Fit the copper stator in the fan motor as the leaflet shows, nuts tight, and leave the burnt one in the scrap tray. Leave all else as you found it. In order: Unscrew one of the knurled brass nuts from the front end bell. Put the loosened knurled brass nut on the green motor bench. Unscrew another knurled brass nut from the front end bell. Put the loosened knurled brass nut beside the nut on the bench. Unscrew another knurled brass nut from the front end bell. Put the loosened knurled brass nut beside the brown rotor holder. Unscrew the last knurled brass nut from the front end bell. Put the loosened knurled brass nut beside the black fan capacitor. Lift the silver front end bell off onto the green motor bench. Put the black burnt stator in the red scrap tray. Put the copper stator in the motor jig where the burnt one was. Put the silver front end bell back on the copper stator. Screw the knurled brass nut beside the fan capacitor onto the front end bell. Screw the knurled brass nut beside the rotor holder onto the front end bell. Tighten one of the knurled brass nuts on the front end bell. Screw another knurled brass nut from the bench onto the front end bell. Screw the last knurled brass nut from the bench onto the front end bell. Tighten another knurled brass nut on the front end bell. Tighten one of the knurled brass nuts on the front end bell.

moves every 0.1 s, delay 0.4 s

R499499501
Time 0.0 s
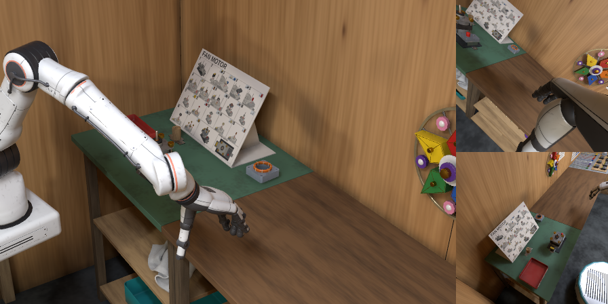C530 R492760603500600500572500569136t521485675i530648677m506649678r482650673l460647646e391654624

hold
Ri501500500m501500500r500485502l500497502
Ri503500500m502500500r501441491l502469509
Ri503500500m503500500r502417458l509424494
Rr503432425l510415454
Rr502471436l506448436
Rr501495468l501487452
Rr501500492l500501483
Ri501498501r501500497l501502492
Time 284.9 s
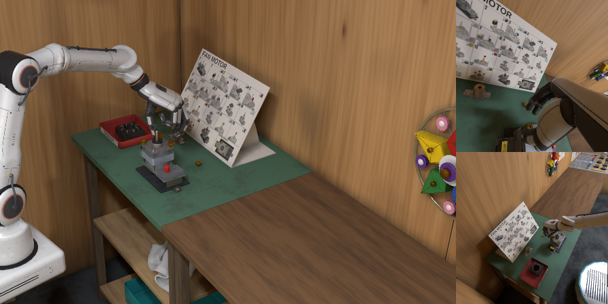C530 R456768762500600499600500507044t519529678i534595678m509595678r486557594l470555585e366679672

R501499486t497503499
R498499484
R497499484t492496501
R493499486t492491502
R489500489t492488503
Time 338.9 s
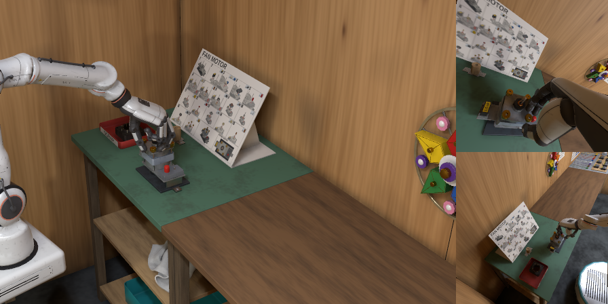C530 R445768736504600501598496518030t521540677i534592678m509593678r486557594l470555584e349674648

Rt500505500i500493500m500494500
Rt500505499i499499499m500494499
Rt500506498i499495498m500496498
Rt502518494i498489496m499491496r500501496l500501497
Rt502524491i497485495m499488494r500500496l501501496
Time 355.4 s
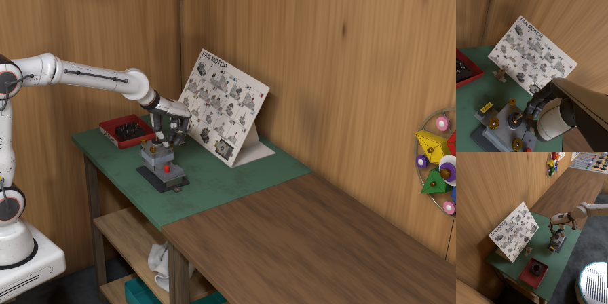C530 R459769745502600503574497567006t516554675i535579678m508583678r486561579l469559572e359675656

R501495498t500498500i499501500m500501500
R500495499500499500500t500498500i499501500m499501500
R500497499500493500500t500496500i499502499m500503499
R501498499499487500500t502491501i500511499m500508499r500498506l501497504
R501499499499484500500t504492502i500512499m500506500r500498505l501496505
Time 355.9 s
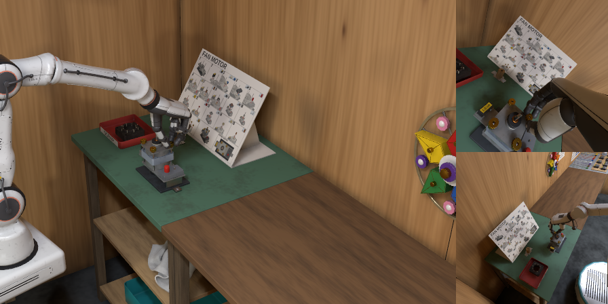C530 R459768745503600503575496566010t516552675i536582679m509585679r486561579l469559572e359675656

R500500499500483500500i499509499m500504500r500497509l500499506
R500500499501483500500i499501500r500500506l500499504
R500499499501483501500t501499500i499498501r500500505
R500499499500483501500r500500503l501500502
R501500499500483500500t501499500r500500503l501500502
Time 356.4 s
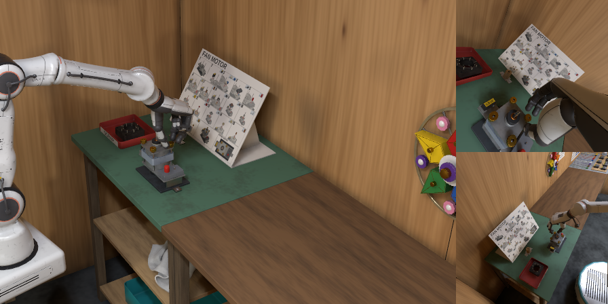C530 R459768745502600502560497580029t519542676i535594678m508592678r486559584l469556577e361675657

R501500499501483500500r500499502l501500502
R500500499500483501500r500499502l500500503
R500499500500483501500
R500500499500484501500
R500501499500484501500l501500501
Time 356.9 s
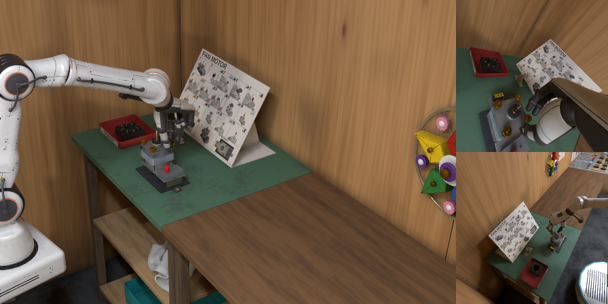C530 R460768745502600503532496595030t521541677i534593678m508592678r486558592l470556581e367676659

R500501500500483500500
R501501500500483500500
R501501499500485501500
R500501499500491501500
R499500499500497501500
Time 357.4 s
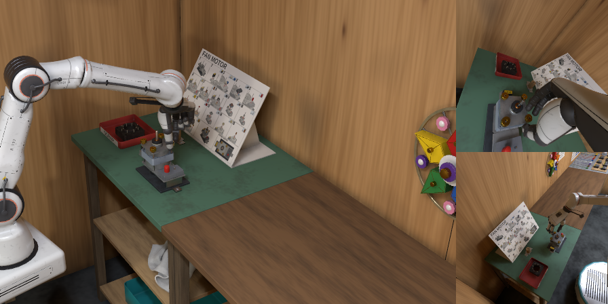C530 R460768745501600504500496600030t521541677i534592678m508592678r486557594l470556584e375679662

hold
hold
Rt500503500i500496500m501497500
Rt500505500i500494500m501495500
Rt500505500i500493500m500495500
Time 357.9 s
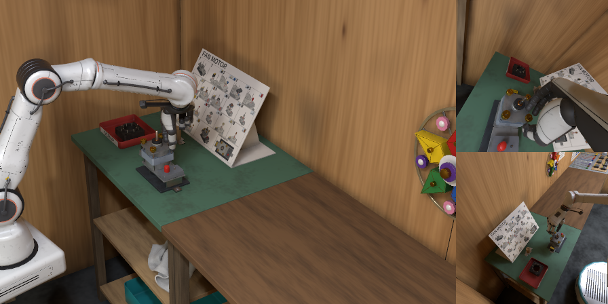C530 R460768745499600504482496598030t521541677i534592678m508593678r486557594l470556584e382682665

Rt500505500i500493500m500495500
Rt500504500i500493500m500495500
Rt500504500i500493499m500495500
Rt500504500i500498499m500495500
Rt500500499m500495500
Rt501507498i499494498m500497498
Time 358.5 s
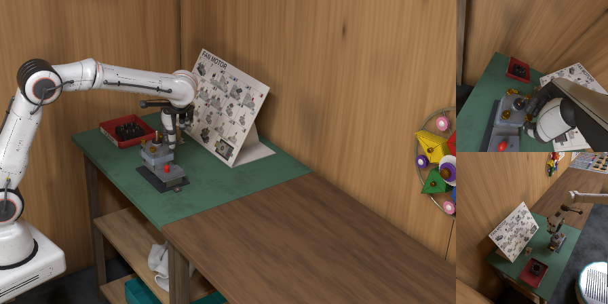C530 R460768745499600504482496598018t521546677i534585679m509587678r486557594l470556584e382682665

Rt502519494i497488497m499492496r500500496l500500497
Rt503527491i497485495m499489494l501500496
Rt502524492m499490495r500500496l501501496
R500499500500501500500i497486495m499489495r500500496l501501496
R500499500500508500500r500500496
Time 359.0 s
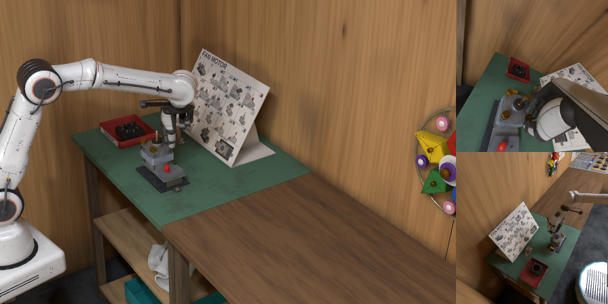C530 R460768745499600504482496598011t521549676i534581678m509582679r486557594l470556584e382682665

R500500499500515499500t503525491i496486495r500501496l500501497
R500500499500519499500t504529489i496484494m500488494r500501496l500501497
R500500498500520499500t504523491i497487495m500490495r499501496l500501497
R500500498500520499500t506527490i496486495m500488494r499501496l500501497
R500500498500520499500t508530489i496485494m499485493l500501497
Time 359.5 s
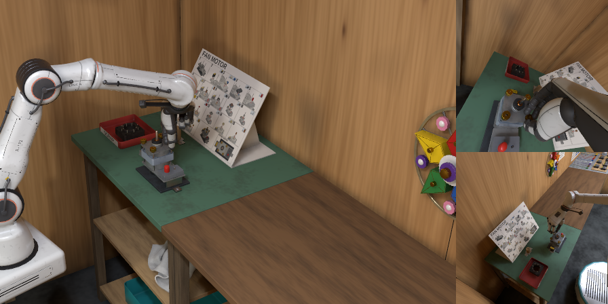C530 R460768745499600504487496599008t521551676i535579678m508580677r486557587l470557578e381682665

R501500498500519499500t510532487i495483493m499482491r500502498l500501498
R501500498500519499500
R501499497500520499500t513532488m498481491r500502499
R502499497500520499500t515532487m498480490
R502499497499520499500
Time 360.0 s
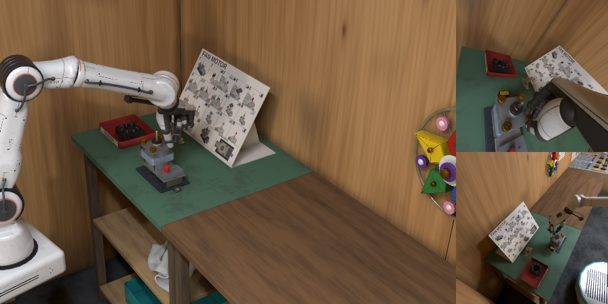C530 R459769745500600504523496597007t516552676i535578678m509583678r486558581l469559573e371678660

R502499497499520499500
R502499496499521499500t517531487
R502499496499519499500
R502499496499511499500t513530488i495483493m499479490
R503499496499504499500
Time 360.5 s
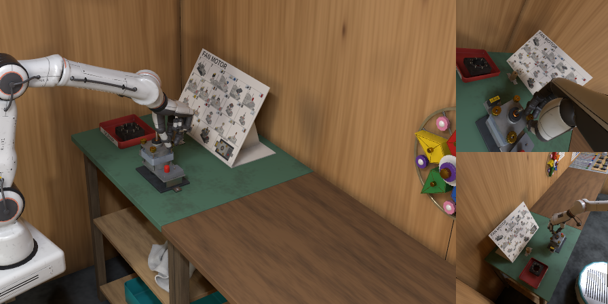C530 R459769745501600504556496583006t514553675i535578678m509583678r486561580l469559572e362676657

hold
hold
R502499496
Rt509519494i497489496m498487494
R502498496t502503499i499498499m500497499
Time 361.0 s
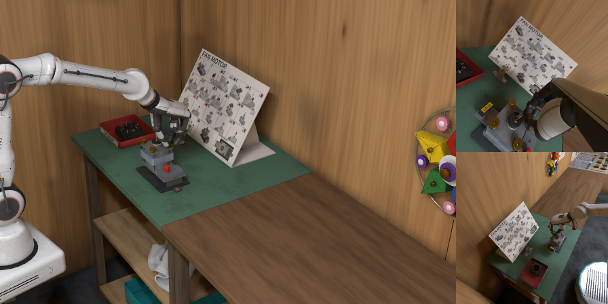C530 R459769745502600503574496567006t518554675i535578678m510584678r486561580l469559572e359675656

Rt500499500i500501500m500501500
R502498497t500499500i499501500m501501500
R502497498t500498500i499501500m500501500
R501496499t500498499i499501499m500502499
R500496499500498500500t502492500i500509499m499506499r500499502l501498503
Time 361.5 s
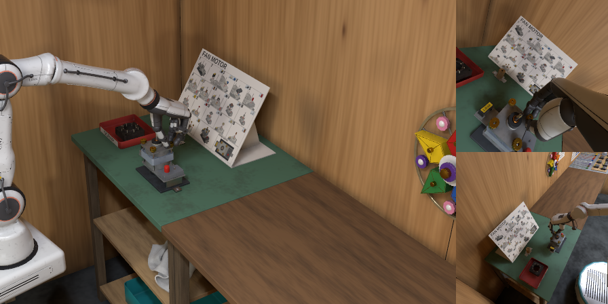C530 R459769745502600503574496567007t517553676i535578678m510585679r486561580l469559572e359675656

R500497499500491500500t503490501i500513499m499507500r500495505l501496504
R500499498500486500500t503493501i498512499m499504500r500498508l501497508
R500500499500483500500t502497501i498504500m499500500r500499506l500499505
R501500499500483500500i499498501r500500504l501500503
R501500499500483501500i500497501r500500503l501500502
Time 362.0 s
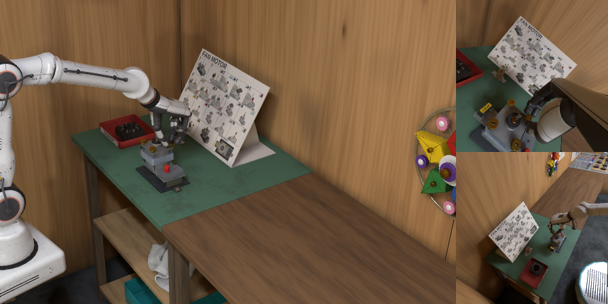C530 R459768745502600503574496567017t518548675i535584678m510589678r486560580l469559573e359675656

R500500499500483501500r500500503l501500502
R500499500501483500500r500500503l500500503
R500499500501483500500r500500503
R501499499500484501500l500500502
R501500499500484501500
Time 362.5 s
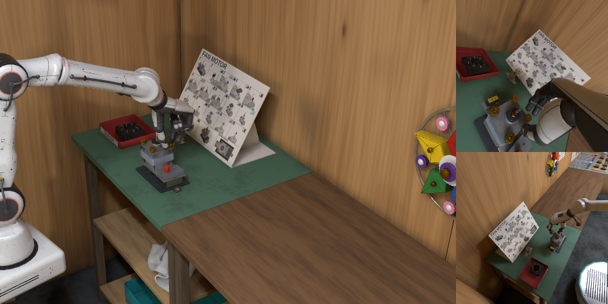C530 R459768745502600503550497586030t521541677i534593678m509592678r486557589l470555581e363676658

R500500499500483501500
R500500499500483500500
R500500499500483500500
R500501499500484501500
R500502499500484501500
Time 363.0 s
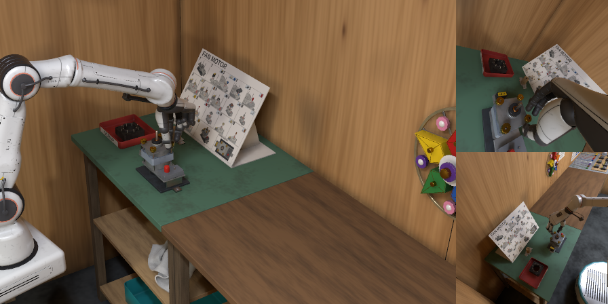C530 R460767745501600503521496598030t521541677i534592678m509592678r486557593l469555584e371678660

R500502499500486501500
R500500500500492501500
hold
hold
Rt500502500i500497500m500498500
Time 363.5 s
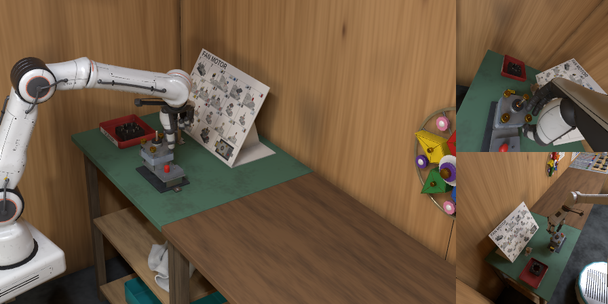C530 R460768745500600504489496599030t521541677i534592678m509592678r486557593l469555584e380681664

Rt500505500i500494500m500495500
Rt500505500i500494500m500495500
Rt500505500i500494500m500495500
Rt500505500i500494500m500495500
Rt500505500i500494500m500495500
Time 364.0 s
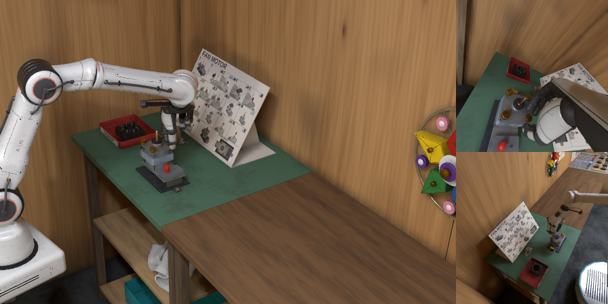C530 R460768745499600504482496598029t521541677i534591678m509592678r486557593l470555584e383682665

Rt500505500i500498500m500494500
Rt500500499i500499499m500494500
Rt501505499i499495499m500498499
Rt502518495i498488497m500493496r500500497l501500498
Rt503528490i497484494m499489493r500500496l501501496
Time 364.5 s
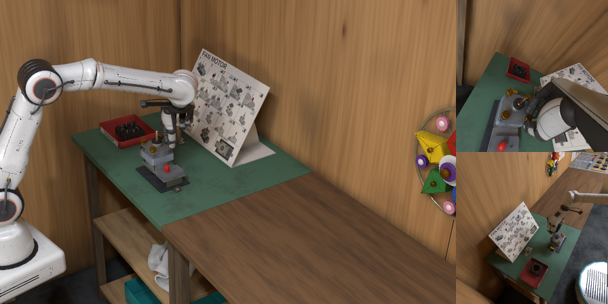C530 R460768745499600504482496598013t521549677i534583679m509583678r486557593l470555584e383682665

Rt503526491i497486495r500500496
Rt503527491i497485495m499488495r500500496l501501496
Rr500500496l501501497
R499500499500501499500t503527490i496485494m500488495r500501496l501501497
R499500499500507499500r499501496l500501497
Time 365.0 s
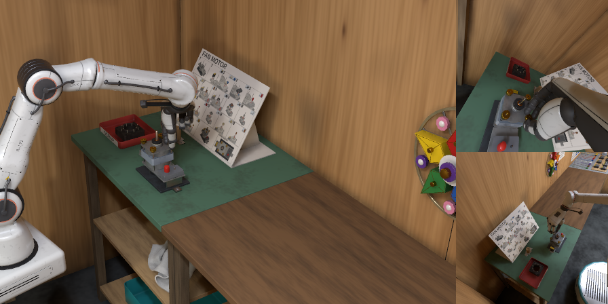C530 R460768745499600504482496598008t521551677i534580679m509580678r486557591l470556582e383682665

R499500499500514500500
R500500499500518500500r499501496l500501497
R500500498500520500500
R500500498500520499500t507529489m499485493r500501497l500501497
R501500498500519499500t509532488i496484494m498482491r500502498
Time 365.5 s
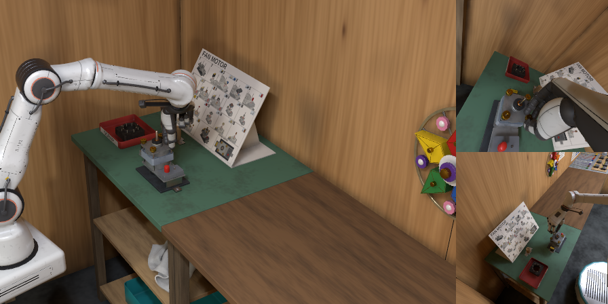C530 R460768745499600504486496599007t520551677i534580679m509580678r486558585l470558577e381682665

R501500498500515499500t511535486i496483493m498480490
R501500498500510499500r499502499
R502500498500508499500t514534486
R502500498500507499500
R501499499500507499500t510533487m500483492
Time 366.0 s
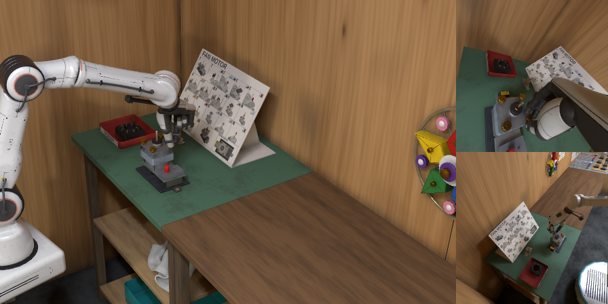C530 R459769745500600504521497598007t515552676i534578678m509583679r486559580l469559572e371678661

R500499499500499500500
hold
hold
hold
hold
